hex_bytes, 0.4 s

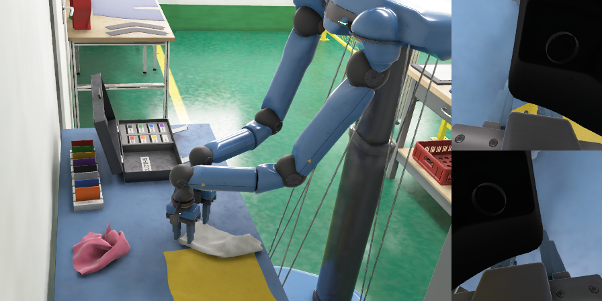R -1 1076 1414, 4 100 -5, -92 5 40, 35. L -46 1075 1311, 6 100 1, 92 -5 -39, 35. Base. Camera 1102, 4 50 87, 100 -8 0

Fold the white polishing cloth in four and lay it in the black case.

7FF80C8AD800800800A147FE8018A58008008009FA800800800
